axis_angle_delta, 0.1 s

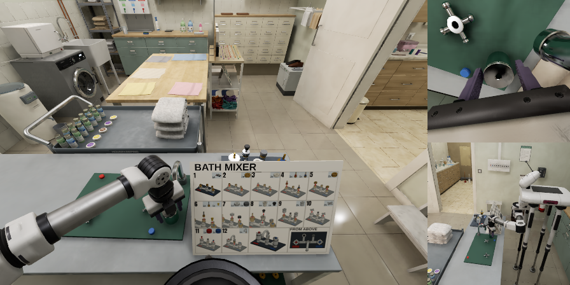R 520 148 909, 0 0 -100, 59 -81 0, 60. Base. Camera 254 0 1462, 75 0 -66, 0 -100 0

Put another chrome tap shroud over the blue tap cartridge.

position: 0.0 0.0 0.1; gripper: 4.1
base: 0.0 0.0 0.0
